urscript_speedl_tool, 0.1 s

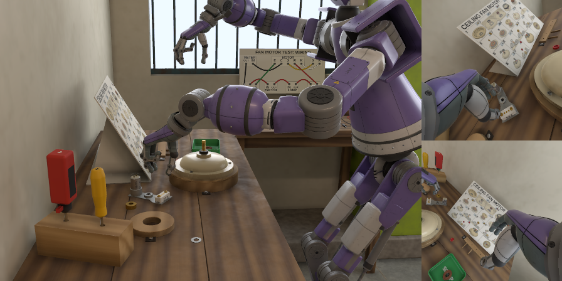R -62 176 1539, 0 100 0, -94 -1 -33, 62, tips 15 8 124, 24 85 125, 6 85 125, -10 40 66. L -129 413 1096, -5 100 2, 90 5 -44, 32, tips 15 -24 124, 24 -70 126, 6 -70 125, -10 -40 66. Base. Camera 509, 0 29 96, 100 -1 0

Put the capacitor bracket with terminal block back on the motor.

speedl(in_tool([0.000, 0.000, 0.000, 0.00, 0.00, 0.00]), a=5) # right
rq_move(90) # right
set_thumb([0.000, 0.000, 0.000]) # right
set_index([0.000, 0.000, 0.000]) # right
set_middle([0.000, 0.000, 0.000]) # right
set_ring([0.000, 0.000, 0.000]) # right
speedl(in_tool([0.000, 0.000, 0.000, 0.00, 0.00, 0.00]), a=5) # left
rq_move(171) # left
set_thumb([0.000, 0.000, 0.000]) # left
set_index([0.000, 0.000, 0.000]) # left
set_middle([0.000, 0.000, 0.000]) # left
set_ring([0.000, 0.000, 0.000]) # left
set_base([0.000, 0.000, 0.00])
